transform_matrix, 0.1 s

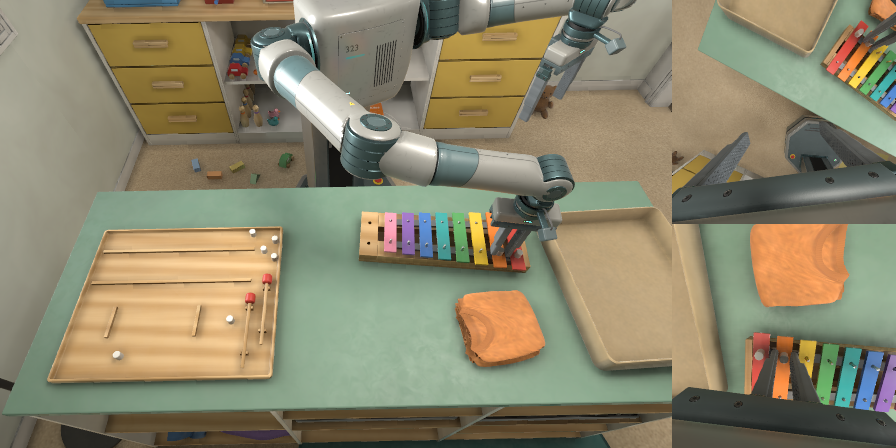R 674 97 850, 0 0 -100, -53 -85 0, 22. L 431 334 1026, 0 0 -100, 24 -97 0, 128. Base. Camera 960 -454 1658, -53 22 -82, 40 92 -1
right matrix: 0.846 -0.534 -0.002 0.674 -0.534 -0.846 -0.003 0.097 0.000 0.003 -1.000 0.850; gripper: 0.022
left matrix: 0.971 0.240 0.005 0.431 0.240 -0.971 -0.001 0.334 0.005 0.002 -1.000 1.026; gripper: 0.128
base: 0.000 0.000 0.000

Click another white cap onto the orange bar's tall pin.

right matrix: 0.846 -0.533 -0.002 0.674 -0.533 -0.846 -0.003 0.097 0.000 0.003 -1.000 0.864
left matrix: 0.971 0.240 0.005 0.431 0.240 -0.971 -0.001 0.334 0.005 0.003 -1.000 1.026
